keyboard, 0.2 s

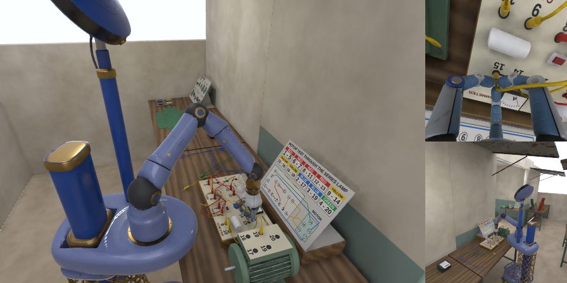R 173 826 795, 0 100 0, -11 0 99, 8, tips 0 -11 133, 9 6 133, -11 7 133. Base. Camera 909, 0 48 88, 100 -1 0

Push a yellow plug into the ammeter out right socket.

> x8 thumb 0 2 0 index -3 -2 -1 middle 2 -2 0
